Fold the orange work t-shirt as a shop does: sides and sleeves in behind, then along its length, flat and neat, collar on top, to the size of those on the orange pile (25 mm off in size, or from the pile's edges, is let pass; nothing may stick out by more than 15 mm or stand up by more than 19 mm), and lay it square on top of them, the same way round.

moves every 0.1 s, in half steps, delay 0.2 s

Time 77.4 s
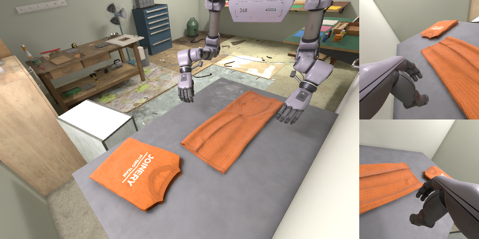C540 R505638462517598496475501403044t515517624i523576625m505576625r487577622l466577609e544606553 L607639411485598515570500572044t515483624i523424625m505424625r487424622l466423609e664604494

B499511481
B499507488
hold
hold
hold
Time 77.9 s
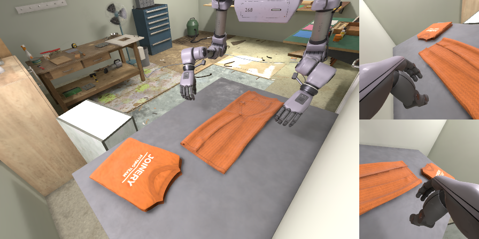C540 R507638466517598495468501405044t515517624i523576625m505576625r487577622l466577609e555606554 L605639408486598516575500566044t515483624i523424625m505424625r487424622l466423609e669604485

hold
L502500499
hold
hold
R493502492500502500500t500499500i500501500m500501500r500501500l500501500 L490502488t500501500i500499500m500499500r500498500l500499500
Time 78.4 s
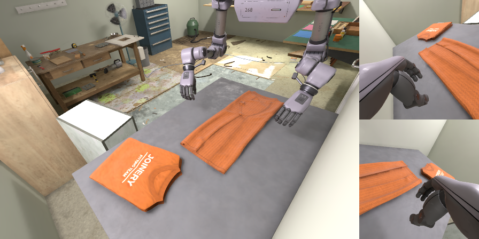C540 R507638466516599495468501405044t515517624i523576625m505576625r487577622l466577609e555606554 L605639408486598516575500566044t515483624i523424625m505424625r487424622l466423609e669604485

R486504483t500497500i500503500m500503500r500503500l499503500 L478504476500502500500t500503500i500497500m500497500r500497500l499497500
R482508476500504500500 L466506467
R481510472500504500500 L462508466500504500500
R482512468499506498500 L458512465
R480512464499506498500 L453512464499502498500
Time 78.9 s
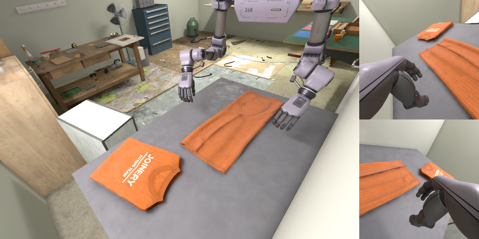C540 R504640462517598495466501406050t515515624i523579625m505579625r486579622l465579609e553607549 L599641402487598516576500565049t515485624i523421625m505421625r486421622l465420609e661607479

R481516460502506499500 L446514462499504498500
R482518455502506499500 L442516462
R484520450500506500500 L439518460500504500500
R484520448500506500500 L434518464502504499500
R486522448500508500500 L432520465
